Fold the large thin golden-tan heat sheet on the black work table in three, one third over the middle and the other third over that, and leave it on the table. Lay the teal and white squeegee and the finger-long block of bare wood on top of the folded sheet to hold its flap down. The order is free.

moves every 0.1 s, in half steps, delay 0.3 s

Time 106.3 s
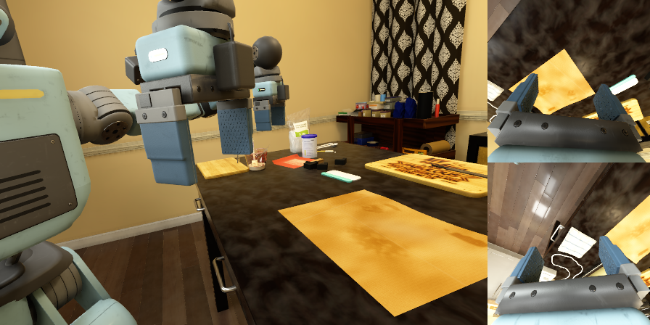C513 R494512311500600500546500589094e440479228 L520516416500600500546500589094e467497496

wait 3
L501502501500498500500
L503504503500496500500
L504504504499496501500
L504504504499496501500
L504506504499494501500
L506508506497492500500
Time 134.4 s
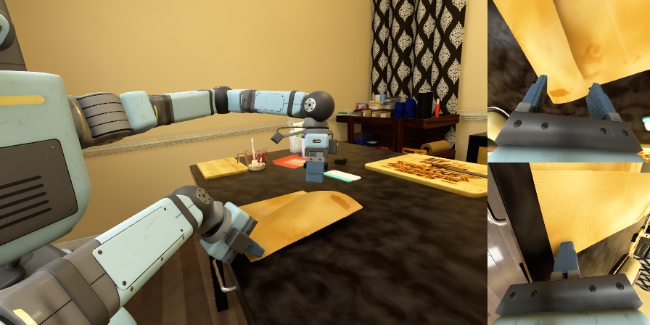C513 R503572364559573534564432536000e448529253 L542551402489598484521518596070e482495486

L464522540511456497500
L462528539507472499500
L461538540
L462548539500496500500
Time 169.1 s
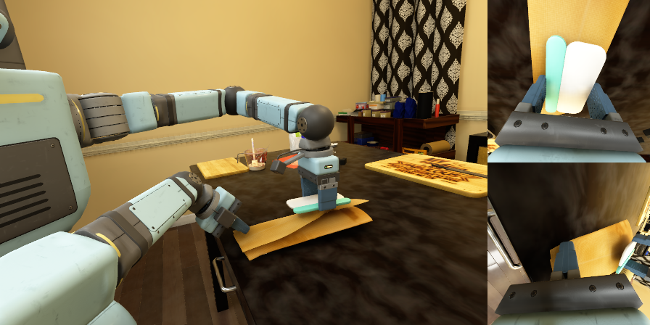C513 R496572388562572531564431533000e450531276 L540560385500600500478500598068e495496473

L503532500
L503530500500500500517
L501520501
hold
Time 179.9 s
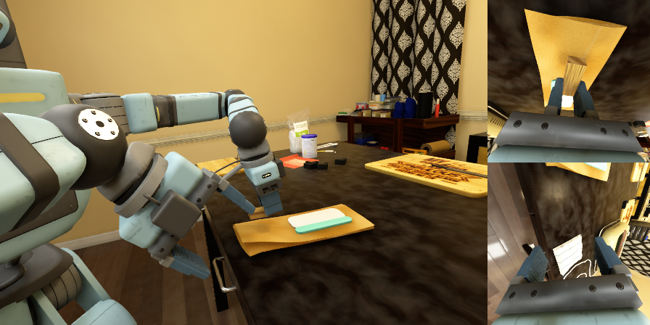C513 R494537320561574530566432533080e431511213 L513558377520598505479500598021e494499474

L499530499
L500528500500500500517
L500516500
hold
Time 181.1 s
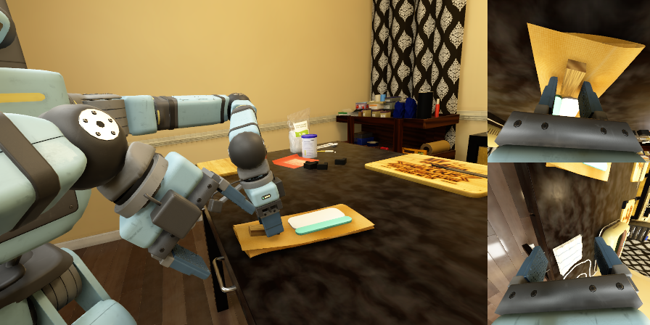C513 R494537320561574530566432533080e431511213 L512565375520598504479500598038e497502471

hold
hold
hold
L500470503500500500510
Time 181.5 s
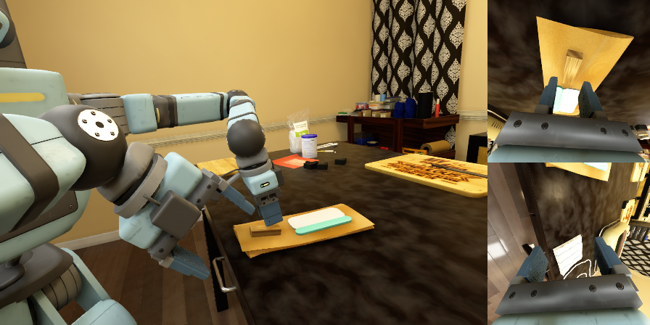C513 R494537320561573530566432533080e431511213 L512560374520598504479500598038e497500471

L501438507500500500521
L501424521
L502426540500500500513
L504434565498500507500
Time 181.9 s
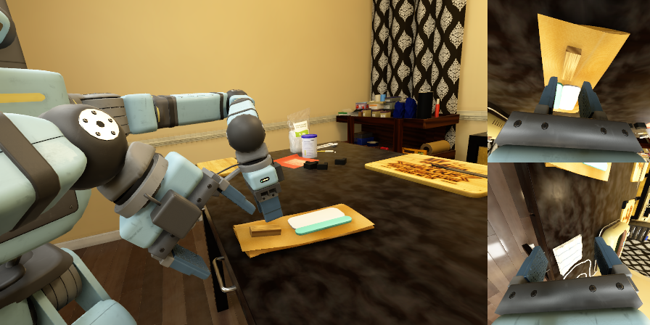C513 R494537320561574530566432533080e431511213 L512556375520598504479500598046e496499472

L505444584497500517506
L505450595497500517500
L505452598498500516507
L506454596498500516500
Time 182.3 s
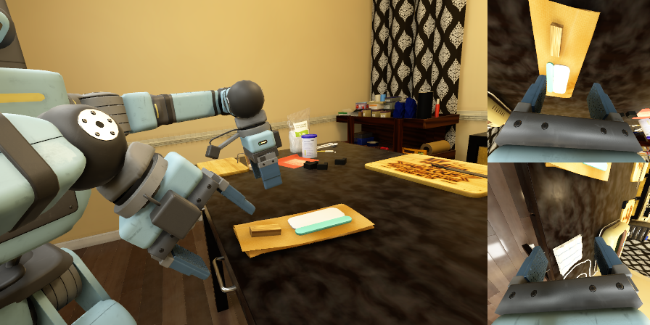C513 R494537320561573530566432533080e431511213 L513540386516599503479500598076e488496481

L506458588498500513500
L504468571498500510500
L503478550498500507500
L502488526
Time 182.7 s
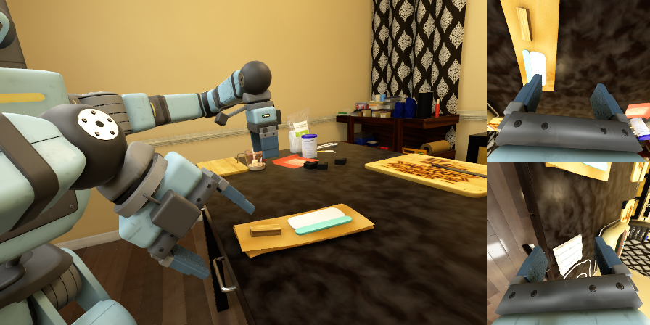C513 R494537320561573530566432533080e431511213 L514530407504600501479500598083e470497494

L501496507501498501503
hold
hold
hold
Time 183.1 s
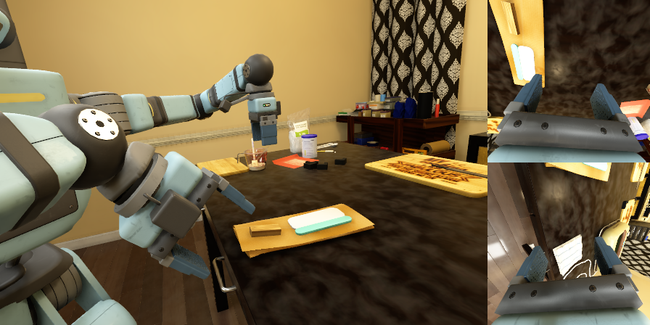C513 R494537320561573530566432533080e431511213 L514525416500600499479501598083e461499499

hold
hold
hold
hold
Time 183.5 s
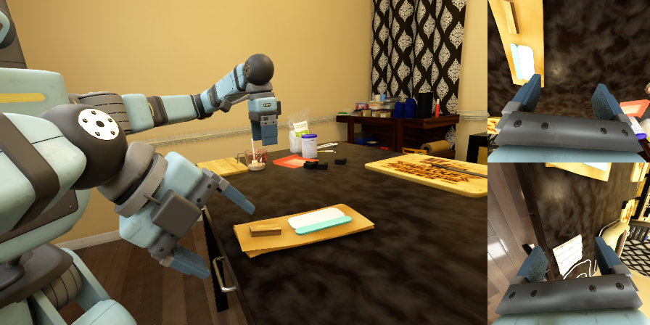C513 R494537320561573530566432533080e431511213 L514525416500600500478500598086e461498499

hold
hold
hold
hold
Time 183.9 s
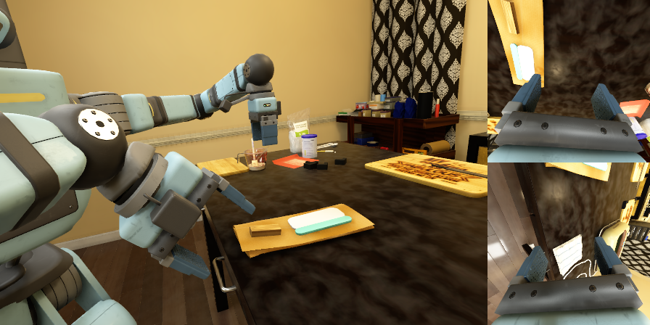C513 R494537320561573530566432533080e431511213 L514526416500600500478500598086e462498499

hold
hold
hold
hold
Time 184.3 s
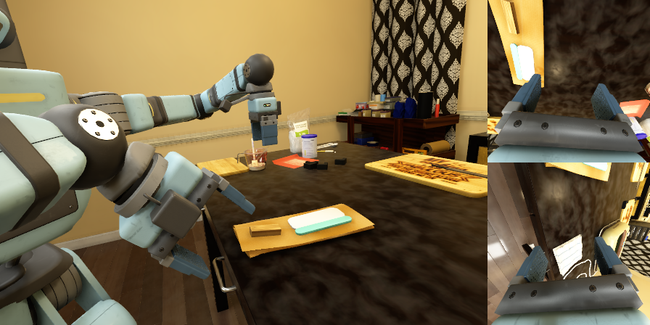C513 R494537320561573530566432533080e431511213 L514526416500600500478500598086e462498499

done
